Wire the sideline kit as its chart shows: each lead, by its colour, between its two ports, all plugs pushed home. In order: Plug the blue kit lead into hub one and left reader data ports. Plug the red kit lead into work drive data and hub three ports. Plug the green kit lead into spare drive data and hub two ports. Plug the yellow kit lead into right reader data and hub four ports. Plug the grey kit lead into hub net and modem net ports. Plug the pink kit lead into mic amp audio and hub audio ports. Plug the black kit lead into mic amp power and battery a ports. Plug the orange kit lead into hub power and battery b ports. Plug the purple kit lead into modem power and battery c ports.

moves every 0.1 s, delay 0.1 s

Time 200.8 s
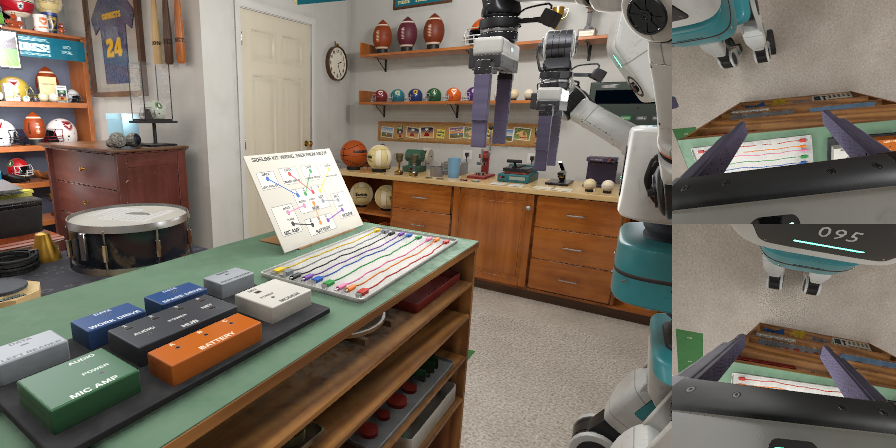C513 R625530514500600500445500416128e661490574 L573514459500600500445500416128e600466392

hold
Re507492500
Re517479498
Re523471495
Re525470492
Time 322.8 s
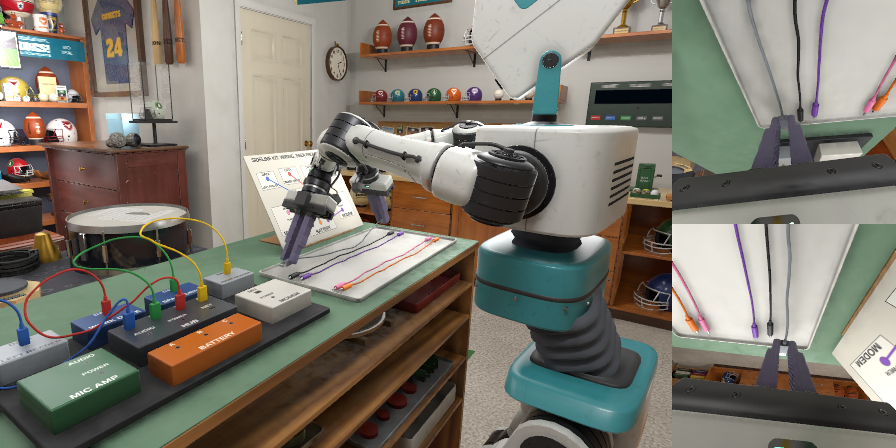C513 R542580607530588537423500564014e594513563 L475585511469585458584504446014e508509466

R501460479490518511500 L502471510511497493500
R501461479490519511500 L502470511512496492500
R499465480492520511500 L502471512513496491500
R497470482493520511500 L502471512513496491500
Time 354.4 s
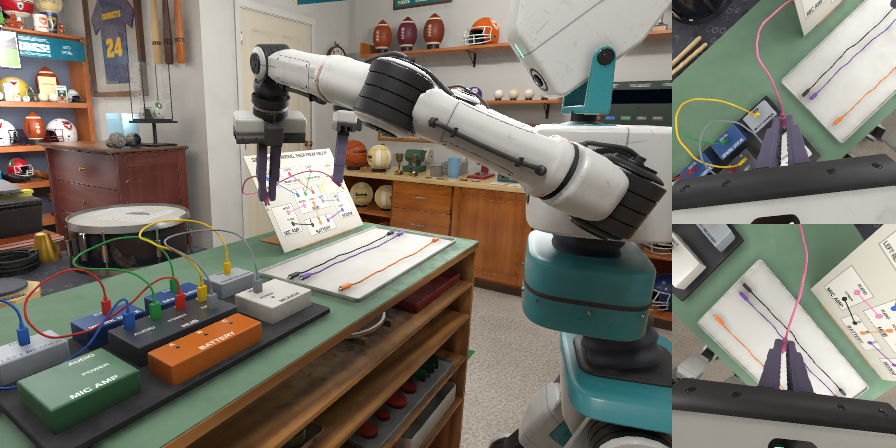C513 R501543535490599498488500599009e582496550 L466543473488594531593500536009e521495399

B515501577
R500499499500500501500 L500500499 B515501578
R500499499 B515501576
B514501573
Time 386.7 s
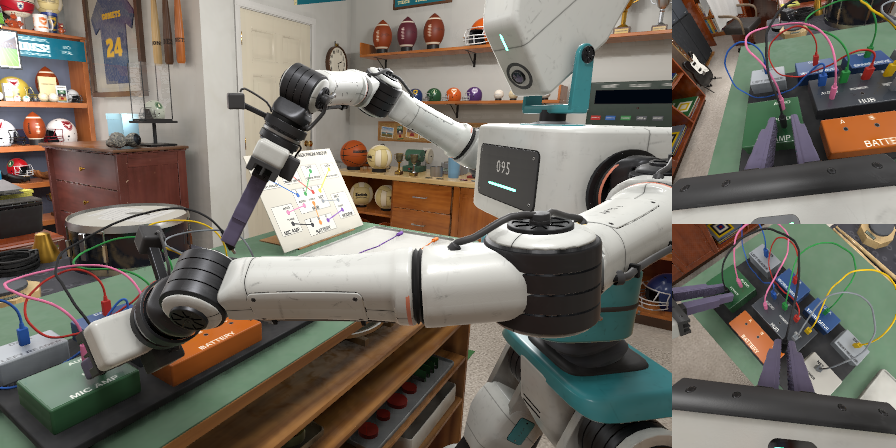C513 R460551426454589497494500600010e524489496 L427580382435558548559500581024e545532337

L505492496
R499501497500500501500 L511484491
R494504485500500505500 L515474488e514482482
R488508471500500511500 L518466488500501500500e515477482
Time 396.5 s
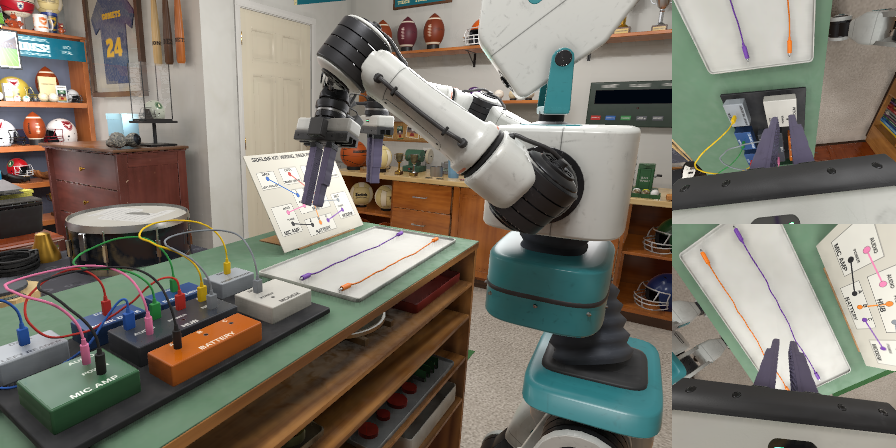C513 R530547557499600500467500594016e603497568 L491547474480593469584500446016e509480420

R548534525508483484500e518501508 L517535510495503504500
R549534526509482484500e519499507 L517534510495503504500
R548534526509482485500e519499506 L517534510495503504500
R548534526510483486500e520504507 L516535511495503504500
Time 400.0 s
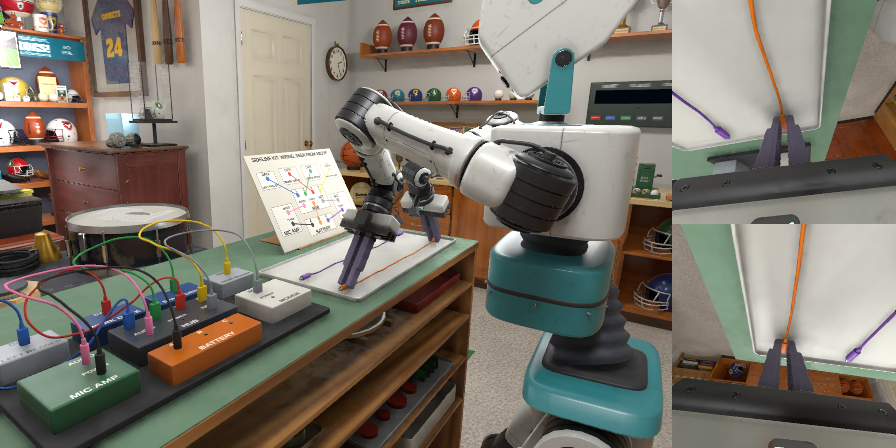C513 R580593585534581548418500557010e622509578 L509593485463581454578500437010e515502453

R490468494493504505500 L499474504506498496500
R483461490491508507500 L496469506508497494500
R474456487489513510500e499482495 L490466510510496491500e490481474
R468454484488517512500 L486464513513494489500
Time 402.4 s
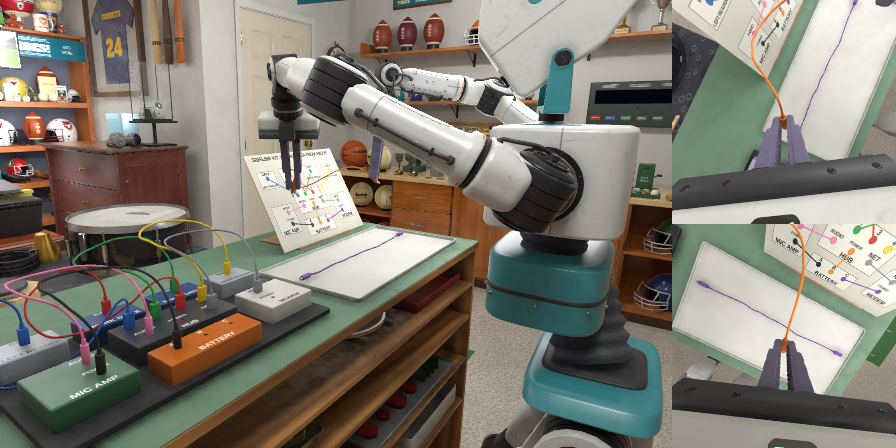C513 R529542558489599503527500596010e610488566 L478542514502594533600500495010e502492422

hold
L500500499
hold
L500500500 B500500503
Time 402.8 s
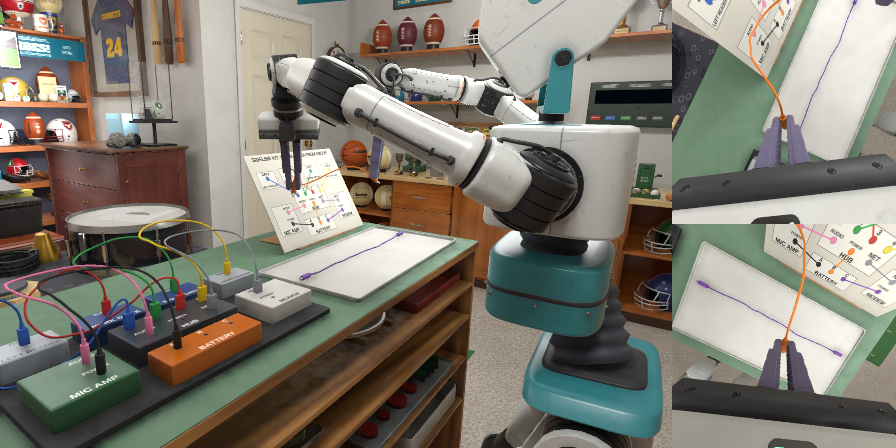C513 R529542558489599503527500596010e610488566 L478542514502594533600500495010e502492422

B500500512
B500500525
R499500499 L499500498 B500500537
B500500548
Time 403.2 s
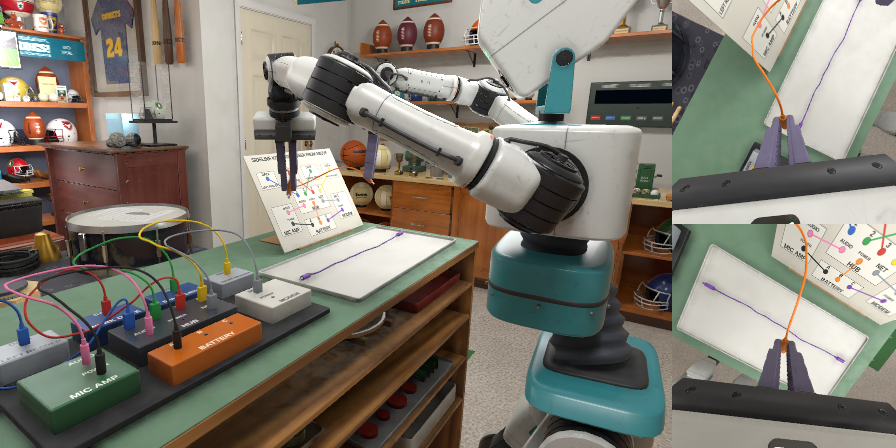C513 R523542554489599502522500598010e605488566 L475542507500594533600500500010e503492418

B500500558
R500500499 L500500499 B500500566
B500500572
R499500499 B500500575
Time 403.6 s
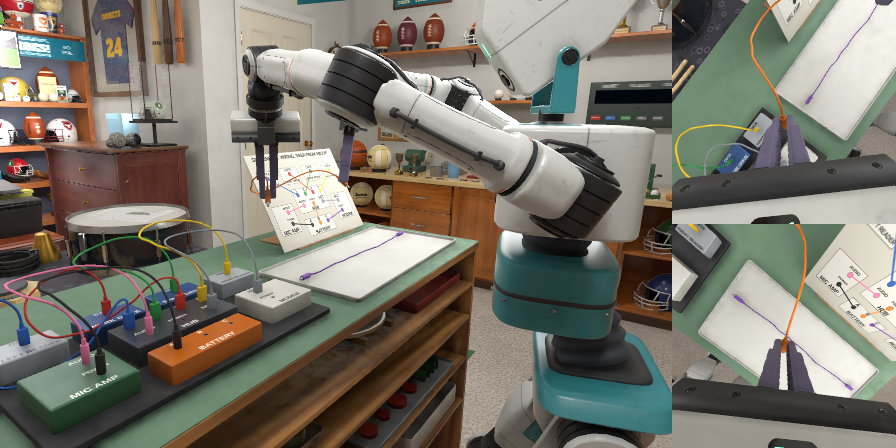C513 R505542535489599500504500600010e585488563 L466542480494594533598500518010e509492399

B500500576
B500500574
B500500570
B500500565
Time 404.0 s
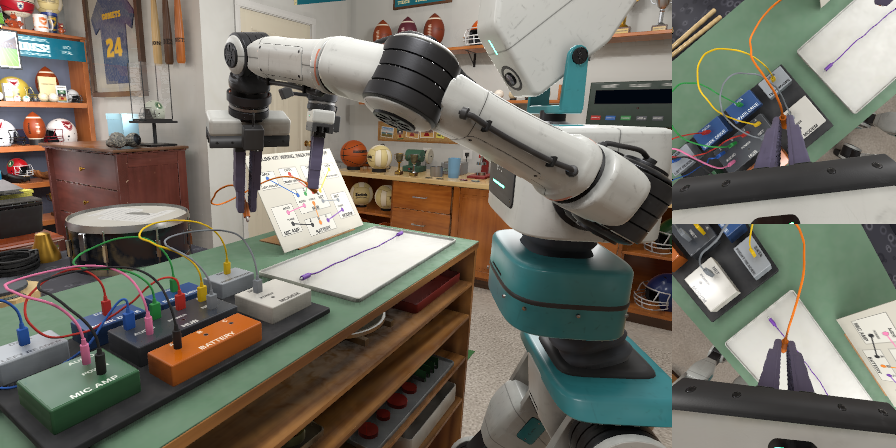C513 R488542508489599498481500598010e559488553 L462543446487594531592500540010e523492376

B500500557
B500500547
R501500501 L500500501 B500500536
B500500524
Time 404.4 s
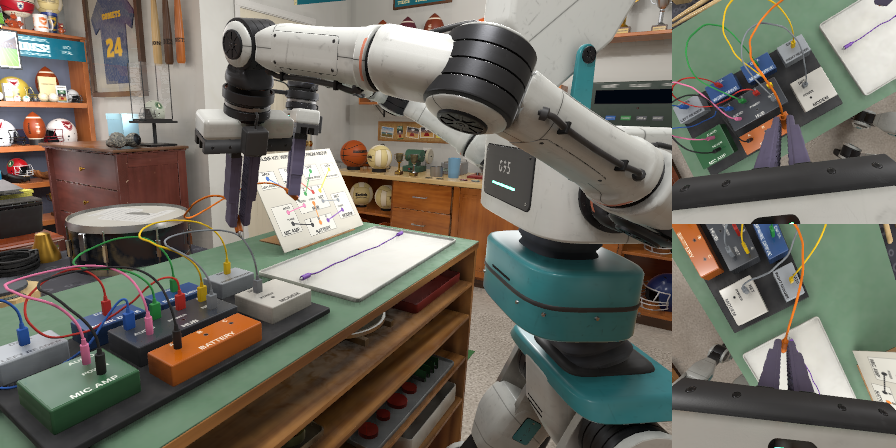C513 R479542487490599496465500594010e541488542 L465542421482594528584500554010e536492362

L500500502 B500500511
R500500502
hold
hold
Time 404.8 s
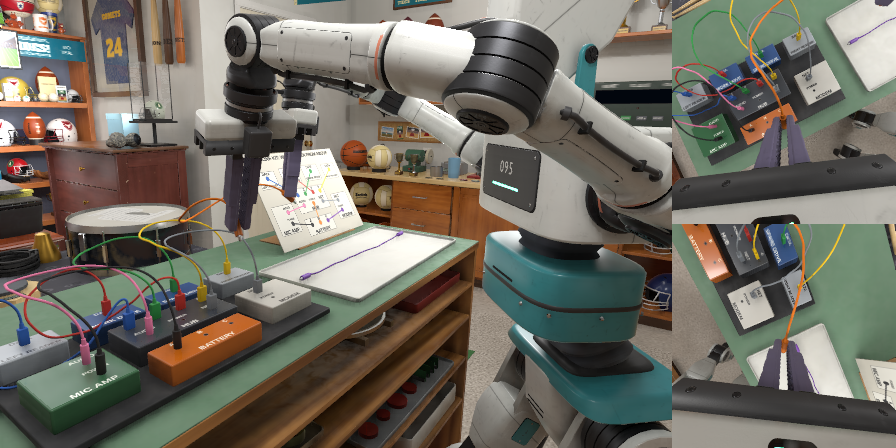C513 R478542484490599496462500593010e537489539 L465543417482594527582500557010e540492359

hold
R496503491499506503500 L489508501505495504500
R492506483498512506500 L478516503511491508500
R488508476498516509500 L469522503515487512500
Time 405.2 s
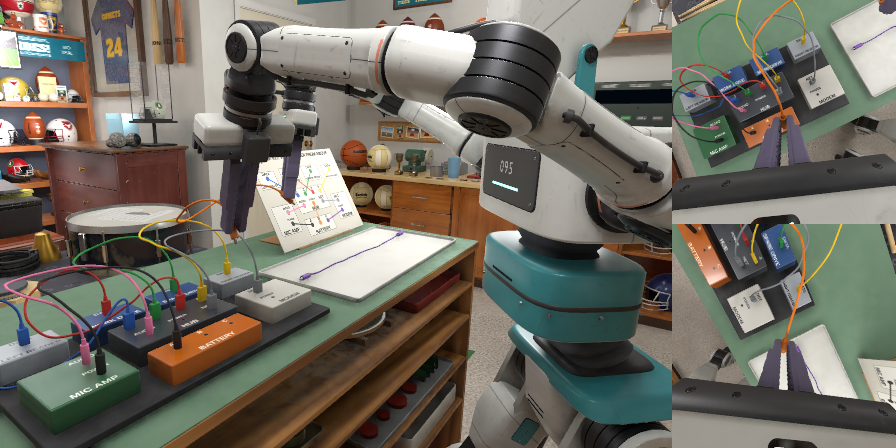C513 R477544480485599495471500596010e537488538 L461546418474591532578500562010e540495355

R487508472498519511500 L465524503517485515500
R487508471498520511500 L465526504517485516500
R486508472499520511500 L467528505515487516500
R486509472500520511500 L474534505513491515500
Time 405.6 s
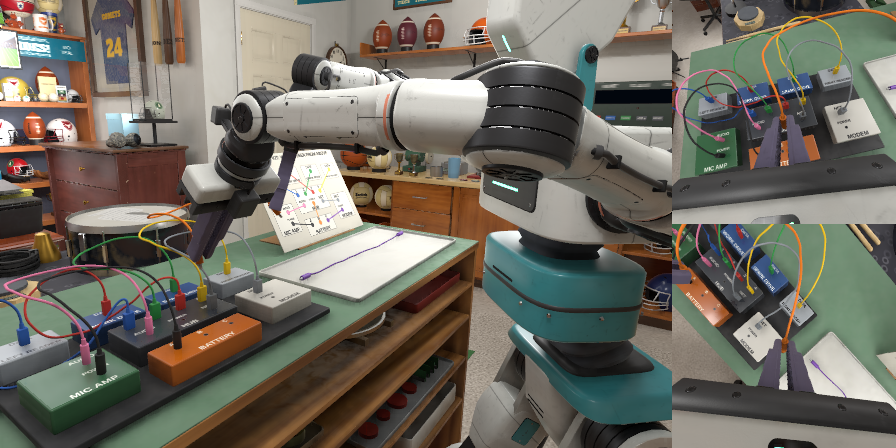C513 R471547468469595500500500600010e534486530 L446557419447573543563500577010e542504346

R486509472501520511500 L482539505510494513500
R488508475502518510500 L490538505507497509500e497516498
R491506480502514509500 L495532504505499506500e496514501
R495503489500508505500 L498519502503500504500e498509500
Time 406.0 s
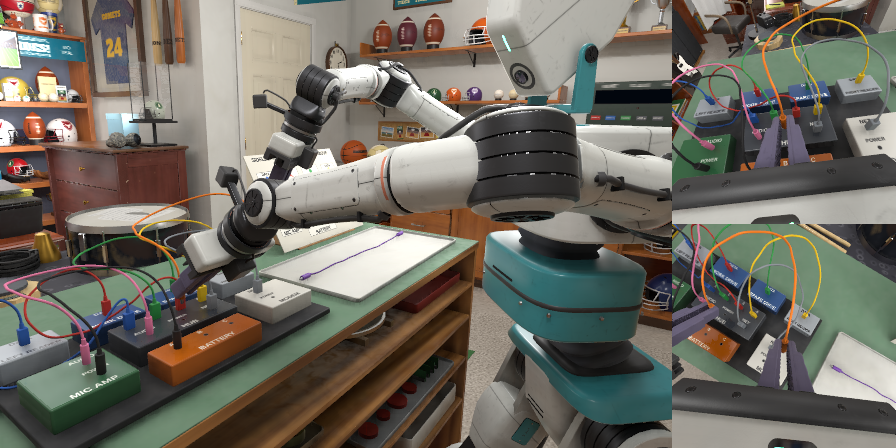C513 R467551458458590511524499597010e532484517 L441572421436561547559500581010e541511344

Le499501501
R500500500500500500500 L500500501
R500500500
hold
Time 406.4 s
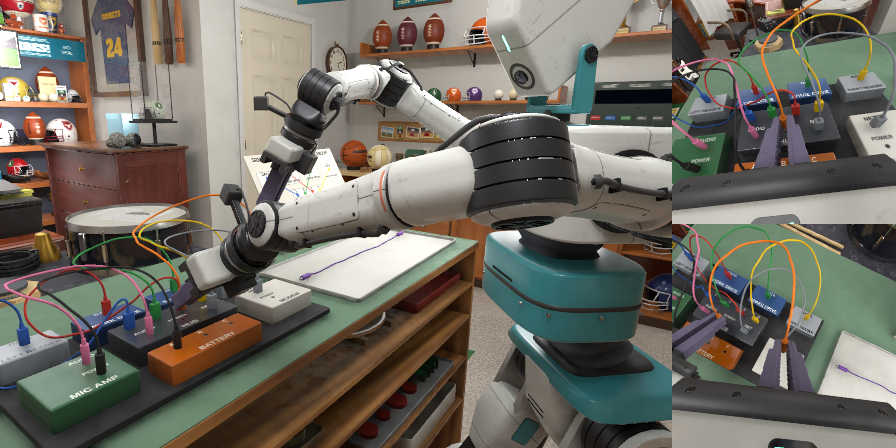C513 R466551456456589513528500596010e532483513 L440575422434558548559500580010e540512344

hold
hold
R500500501 L500499500
hold
hold
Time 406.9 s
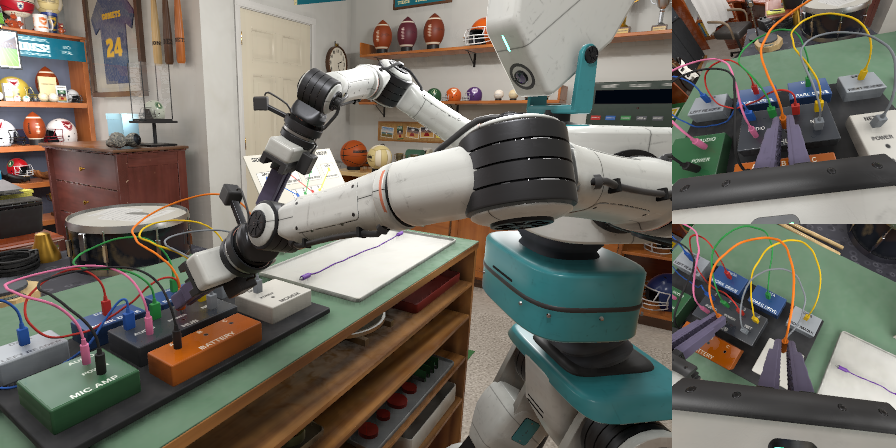C513 R466551456456589513528500596010e532483513 L440575422434558548559500581010e540512344

hold
hold
L500501501
L500503501
L500505501
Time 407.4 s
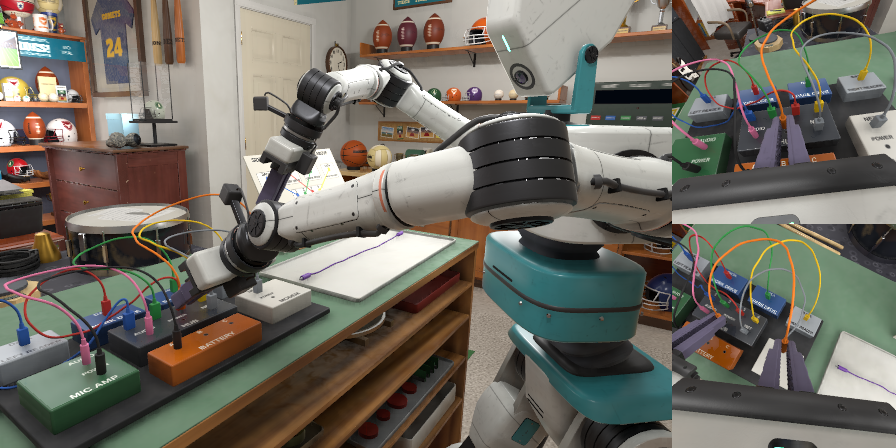C513 R466551456456589513528500596010e532483513 L440575422434558548559500580010e540512344

L500505500
L500505500
L500505500
L500505500
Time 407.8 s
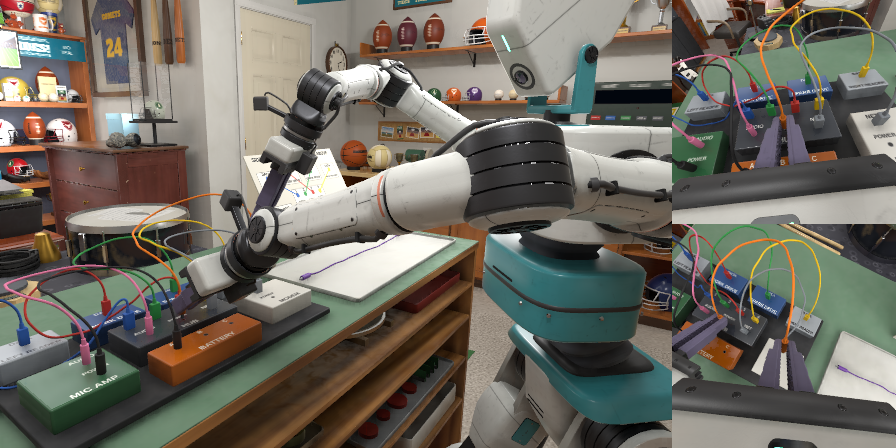C513 R466551456456589513528500596010e532483513 L440577422435558548559500580010e540513345

L500505500
L499506500
L500507500
L499508500
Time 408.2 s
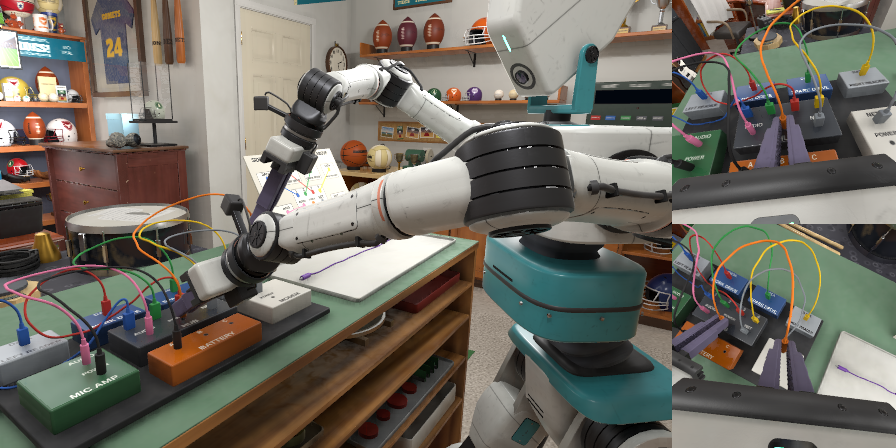C513 R466551456456589513528500596010e532483513 L441578422434558548559500580010e540514345

L499510500
L499511500
L499513500
L499513500
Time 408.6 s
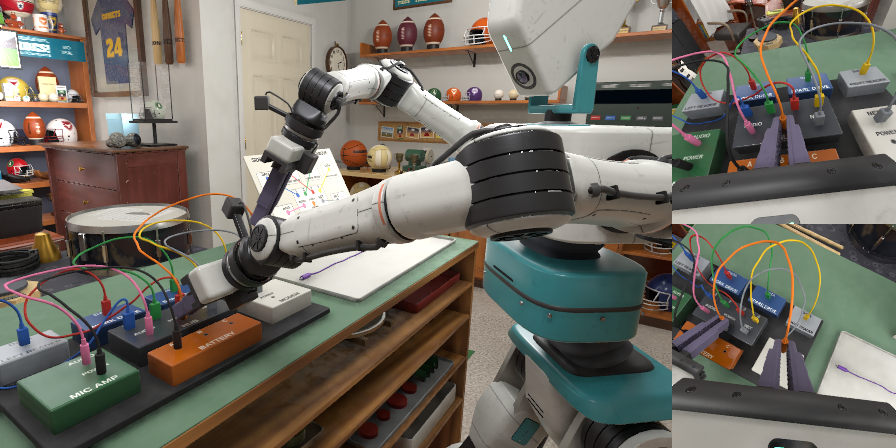C513 R466551456455589513528500596010e532483513 L441579422434557549559500580010e540515345

hold
L500509500499500498500
hold
hold
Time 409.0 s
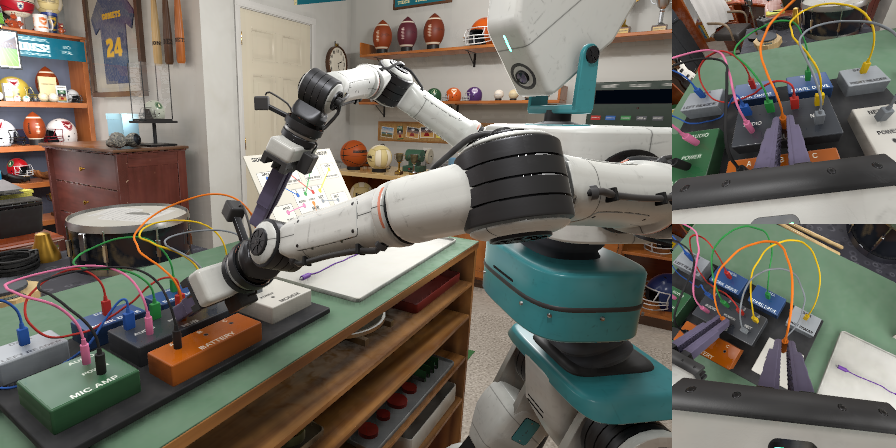C513 R466551456455589513528500596010e532483513 L441580422434557549560500580010e540516344

hold
L500504500
L500500500499500498514
L500499500
hold
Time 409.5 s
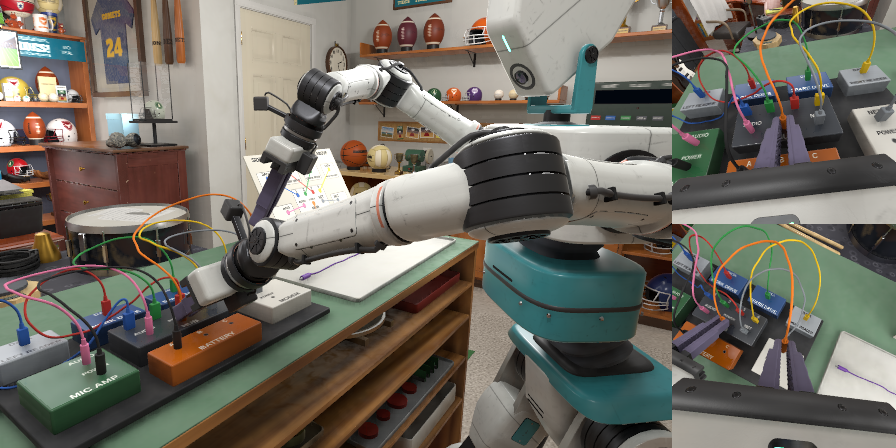C513 R466551456456589513528500596010e532483513 L440580422435558549560500580010e540515345

hold
L501498500
L505492496
L511484491
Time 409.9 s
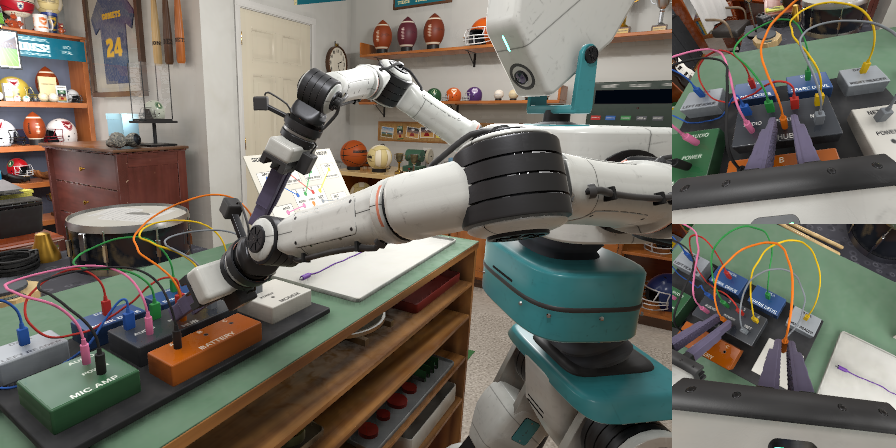C513 R466551456456589513528500596010e532483513 L441579422435558549560500580024e540515345

L515473488
L517465486499500500500
L519463482497503497500
R500501498500500501500 L521465478495506493500
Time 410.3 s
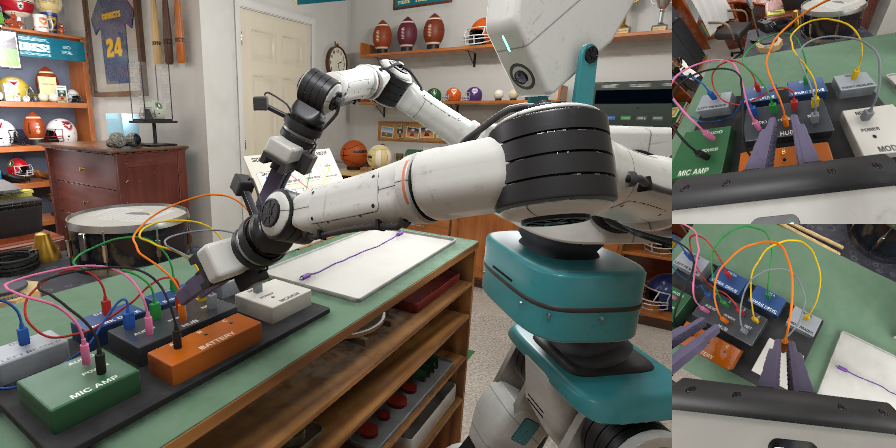C513 R466551456456589513528500596010e532483513 L447569417435558548559500580024e546509338

R496503483501496504500 L524473473491510489500
R492505466502492507500 L527481467488513487500
R489508452503490510500e497502464 L529486464486515486500
R488509444502488512500e498505459 L530486464485516486500
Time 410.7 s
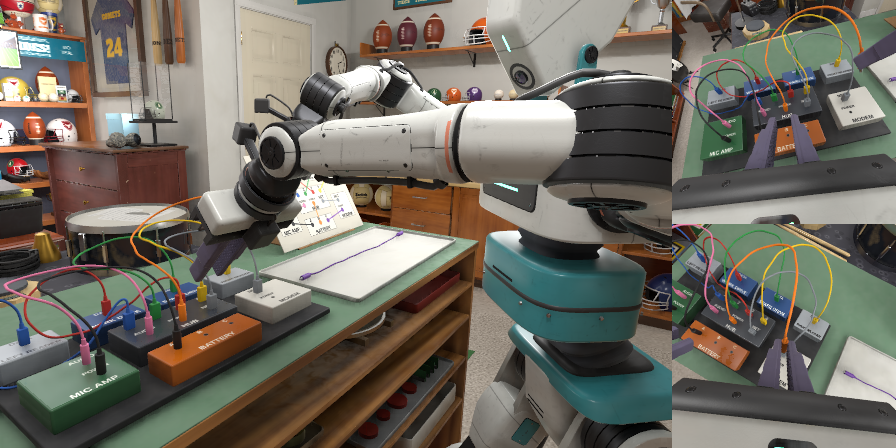C513 R464552449450586511523500597010e531484508 L457556405450572547569501572024e553506331

R487509441502487513500e499509459 L530486464484516486500
R487510443501487513500e499512461 L530487463482516487500
R487513447500488513500 L529487463481516489500
R488516454499490513500 L529488463481515490500
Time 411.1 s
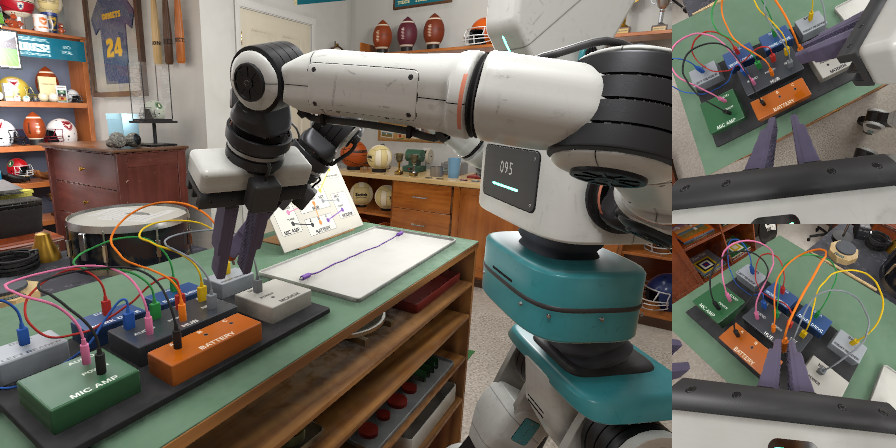C513 R459557424435576504505499600010e531488489 L470550390476590537584501554024e554500333

R490525469499493512500 L530487463481515490500
R491532483499496510500e491527489 L529487463480515491500e503482508
R492534493499498509500e486534498 L525489467482513493500e505483506
R494529498500499507500e488533502 L520491473485511495500
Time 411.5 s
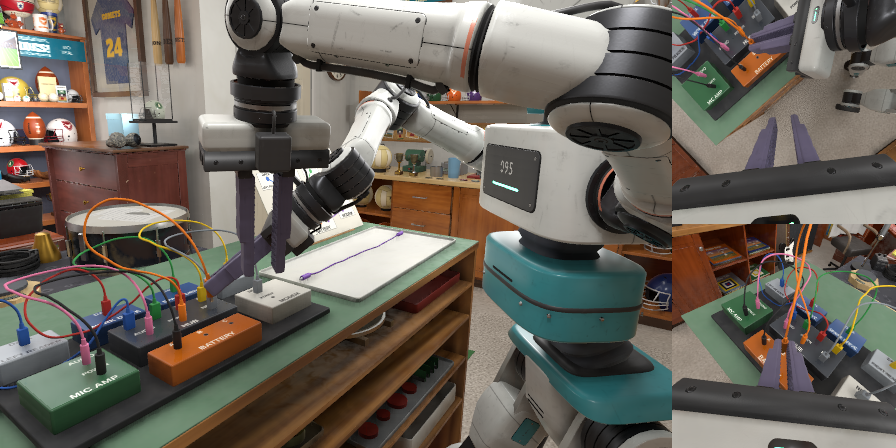C513 R455567410423563496494500600010e529497479 L483545374494599514594501534024e555493336

R497517500500499504500e493520502 L512495484491507497500
Re497507502 L505498494
L501500499
hold
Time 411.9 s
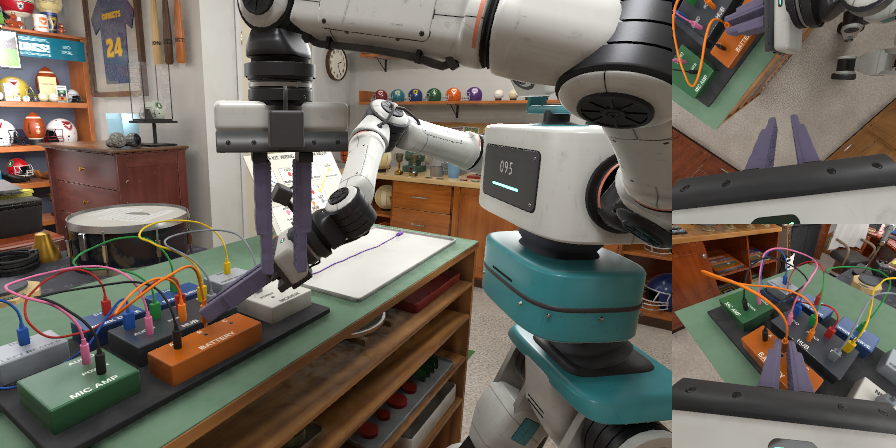C513 R454575409419558494493500600010e526506480 L489542367500600500597500524024e556490336

hold
hold
hold
hold
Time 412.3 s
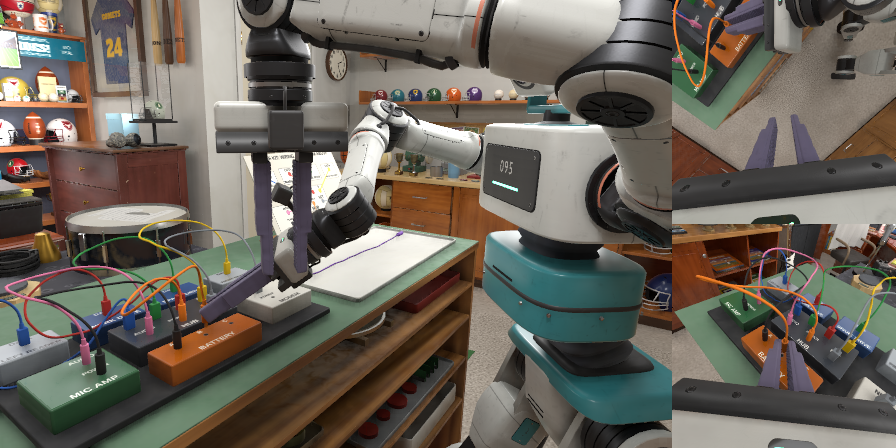C513 R454575409419558494493500600010e526506480 L489542367500600500597500524024e556490336

hold
hold
hold
hold
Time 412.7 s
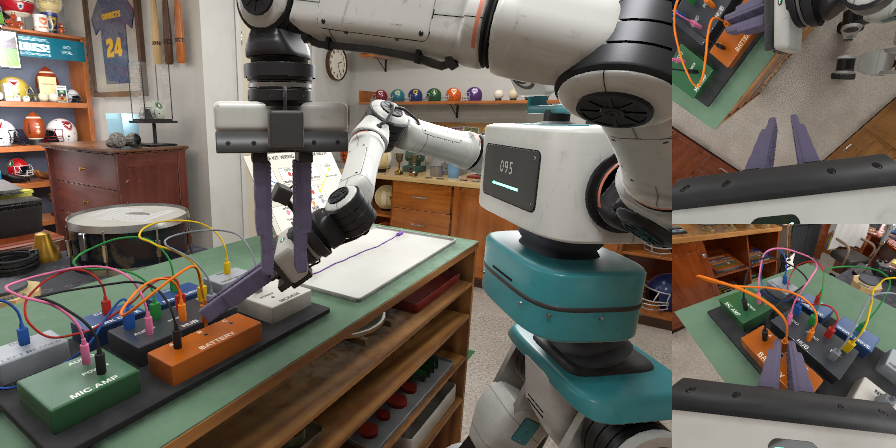C513 R454575409419558494493500600010e526506480 L489542367500600500597500524024e556490337

hold
hold
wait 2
R500501500
R499503500
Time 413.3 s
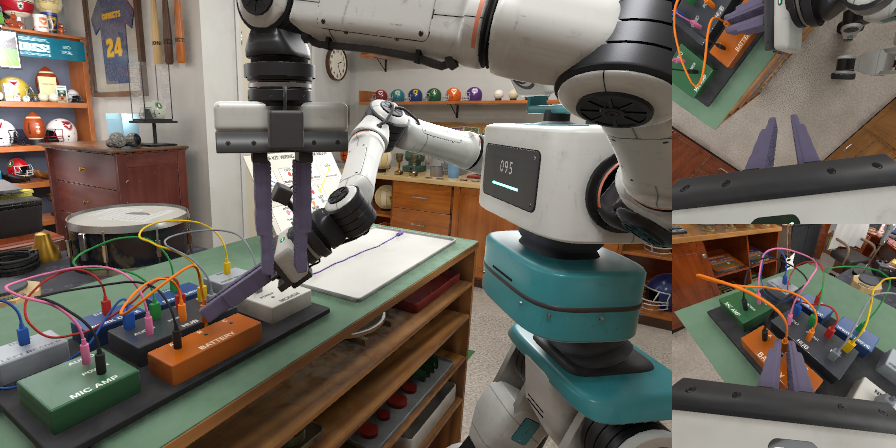C513 R454575409419558494493500600010e526506480 L489542367500600500597500524024e556490337

R499505500
R500506500
R500505499
R500505499
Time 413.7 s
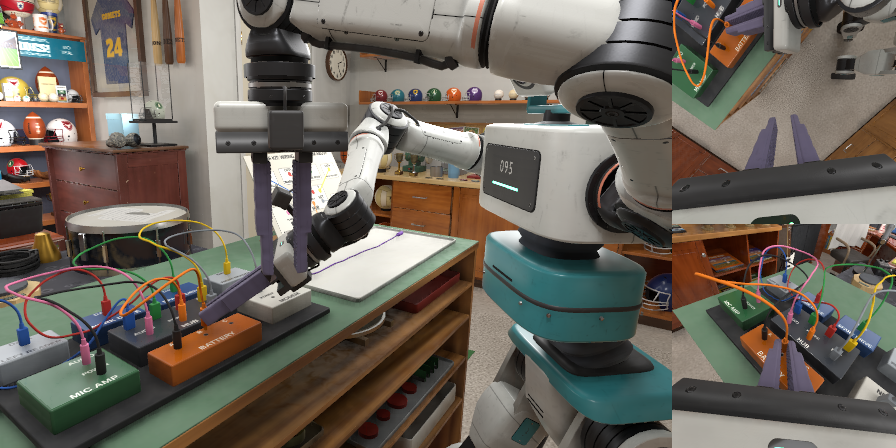C513 R453577409419558494493500600010e525507480 L489542367500600500597500524024e556490337

R500505500e497509501
R500506500e496512503
R500506501e497509502
R500507501e498507500
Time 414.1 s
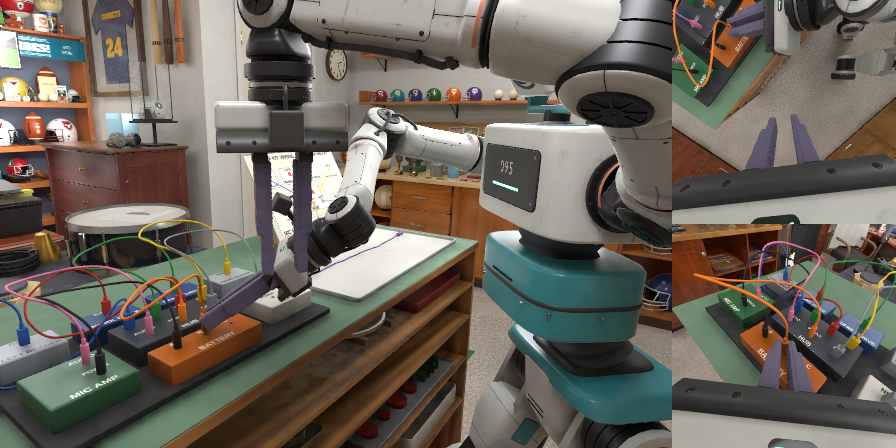C513 R453579409419558494493500600010e524511480 L489542367500600500597500524024e556490336

R500508501
R499510501
R499511501
R499512501
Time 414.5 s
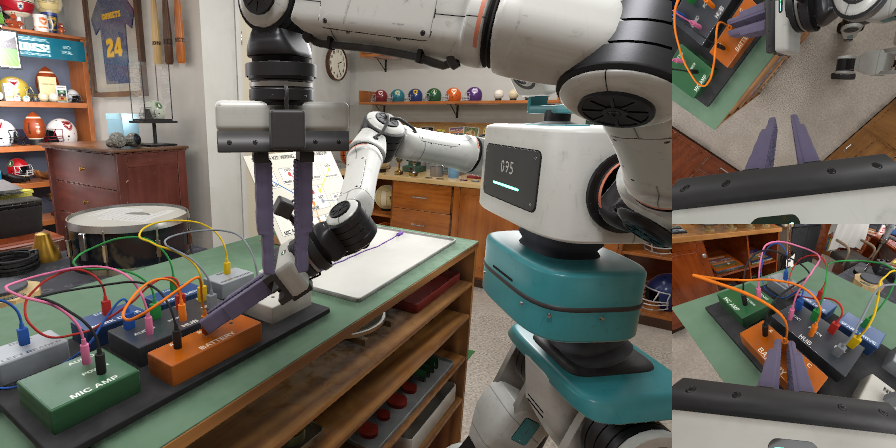C513 R454580409418557494493500600010e524512480 L489542367500600500597500524024e556490336

R499511501
hold
hold
R499510501 L498501500499500500492
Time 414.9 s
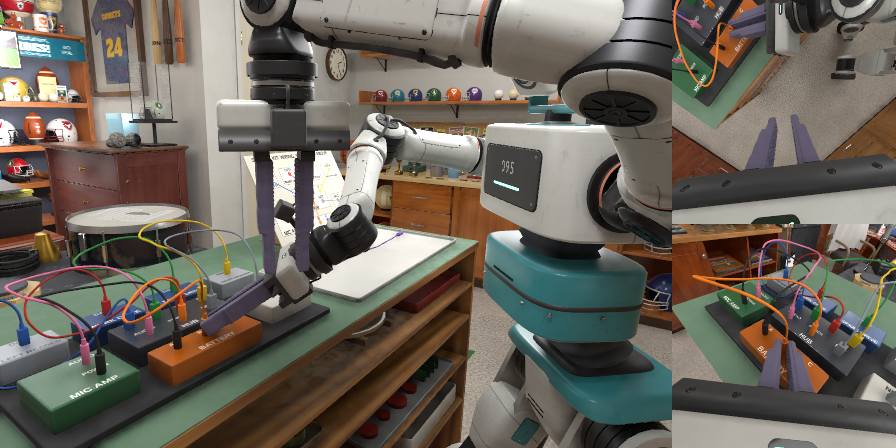C513 R454580409418557494493500600010e524513480 L489542367500600500597500524024e556490336

R499506501 L498501502
R499501501500500498514 L497501505498500499500
R500500501 L497501507496501499500
R501499501 L498500508495501499500
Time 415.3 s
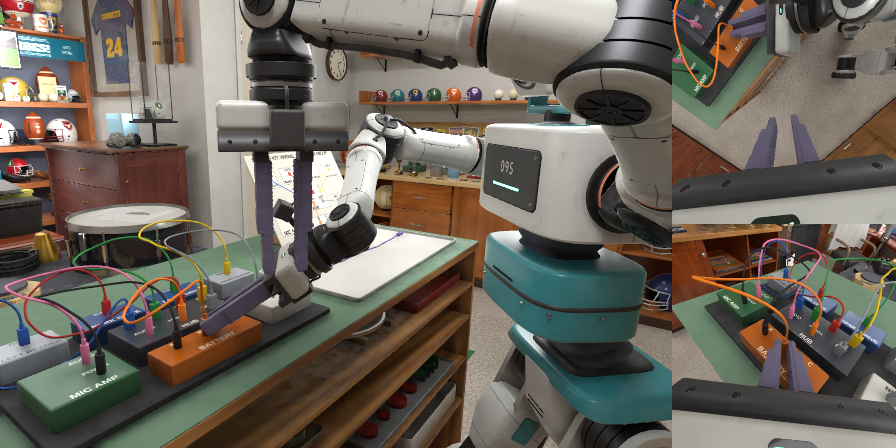C513 R453580409418557494493500600010e524512481 L489542368500600499597500524020e555490338

R507492500 L500499508496501499500
R515482500 L499500507496500499500
R520471501 L499501507496500499500
R521463504501500499500 L499500508496501499500
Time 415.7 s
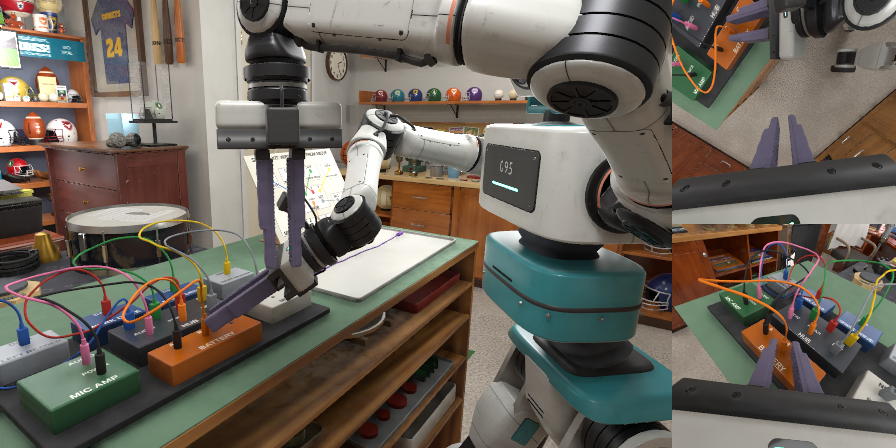C513 R457577409419558494493500600024e524509482 L488542371502600492597500523016e552488342

R517462512501496495500e504468525 L498500508495501499500
R511465521501491491500 L498500508495501499500
R505473534502487487500 L499500509496501499500
R503482542504483483492 L499500509496500500500
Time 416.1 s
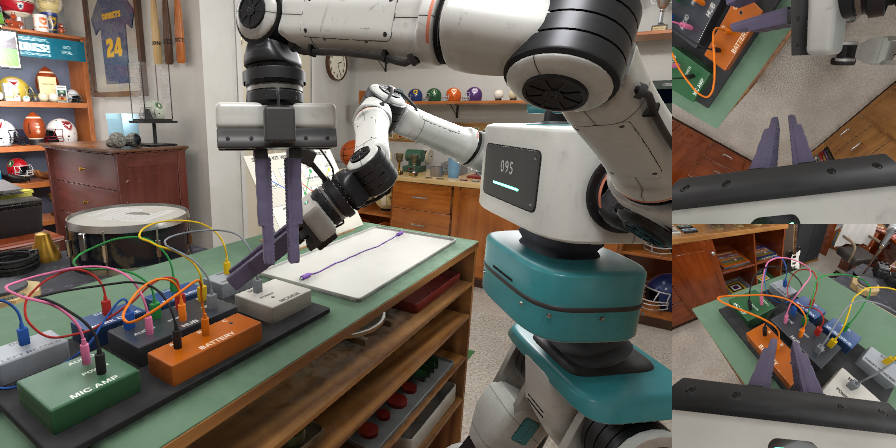C513 R464559416425565488484500599024e525495500 L487542375504599484598500521016e549487349

R502486545505481482500 L498500508496500500500
R502487546505480482500 L498500508496501499500
R501487546507480482500 L499500507496501499500
R501487546508480483500 L499501508495501499500
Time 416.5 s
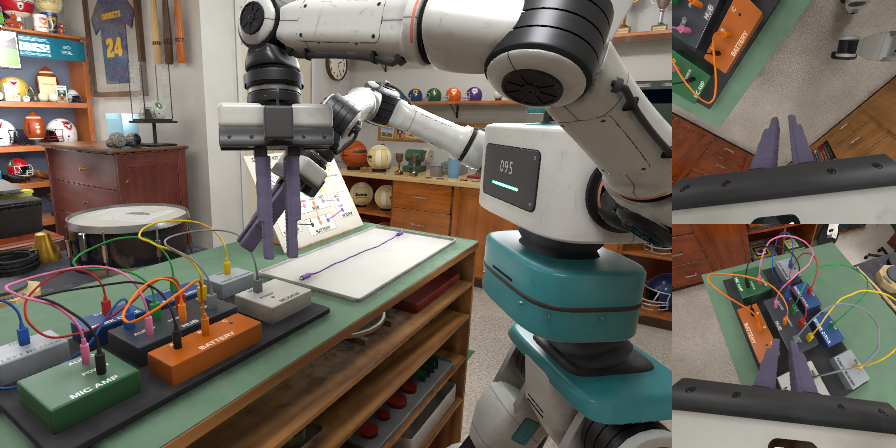C513 R465553436449583476457499590016e527495523 L487542378505598478598500521016e546486354

R502487545510481484500 L498501507495500499500
R502487545511481485500 L498500508496500499500
R502487545512480485500 L499500508496501499500
R502488545513481486500 L499500507496501500500
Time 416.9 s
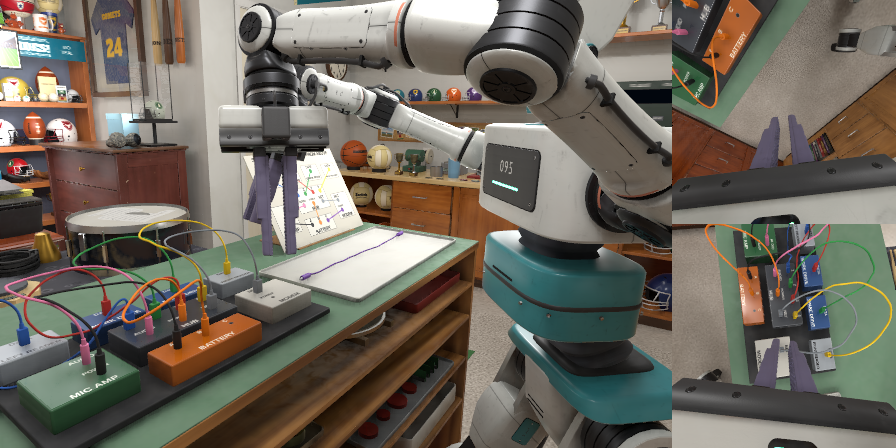C513 R465547456477595479433500574016e527496527 L486542382506596472598500520016e544485360

R502489539513483489500 L499500507496501500500
R502490532511486492500 L499500505497500499500
R501494519507492495500 L499500503
hold
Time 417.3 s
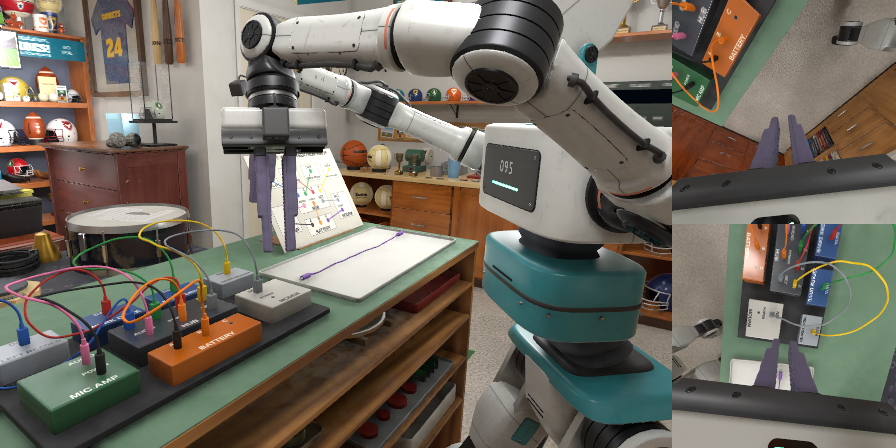C513 R466543470494599490418501557016e527495522 L485542384507594467598500519016e542485363

hold
hold
hold
hold
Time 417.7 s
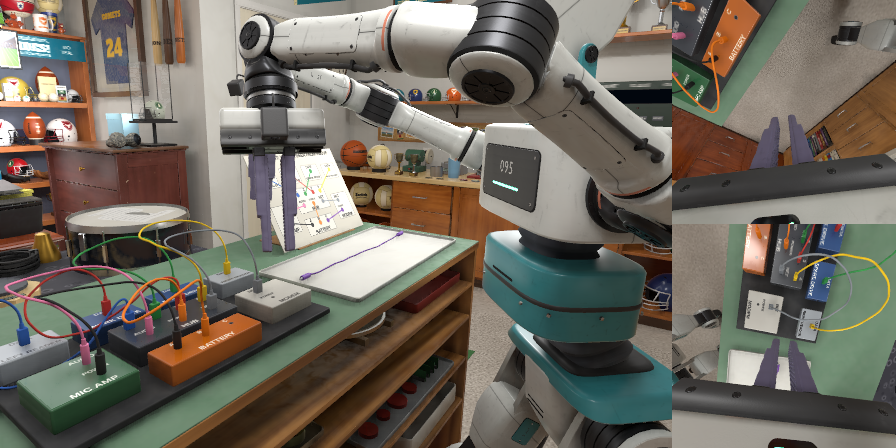C513 R465542472496600493417501556016e526495520 L485542384507594467598500520016e542485364

R499500500
hold
R499501500
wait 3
B500500497
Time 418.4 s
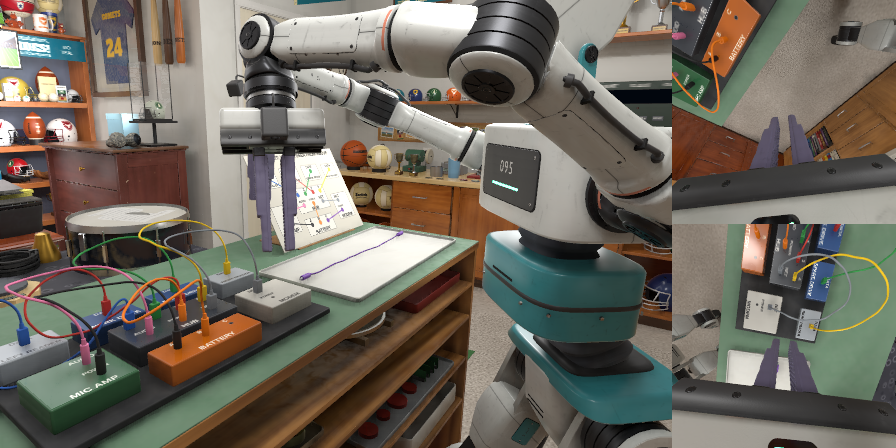C513 R465543472496600493417500556016e526495520 L485542384507594467598500520016e542485364

B500500489
B500500477
B500500465
R500500502 L500500502 B500500455
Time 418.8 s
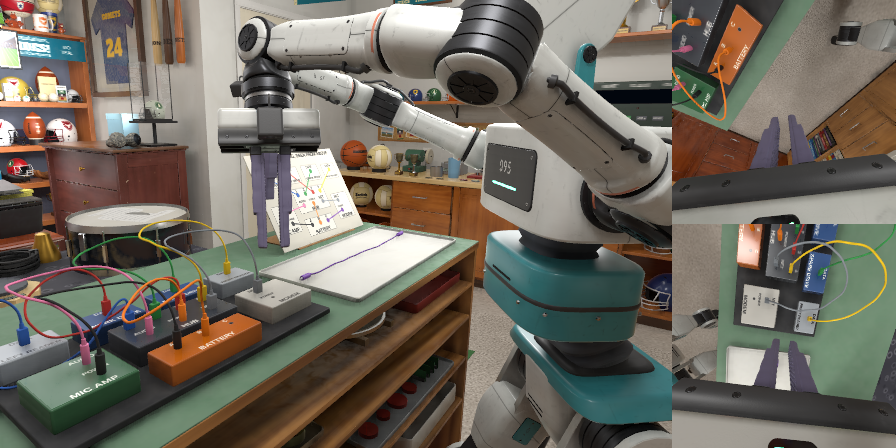C513 R466543479495600493420500560016e529495523 L482542390505594467599500515016e539485366

B500500446
R501500501 L500500501500501500500 B500500438
L500500501 B500500431
B500500426
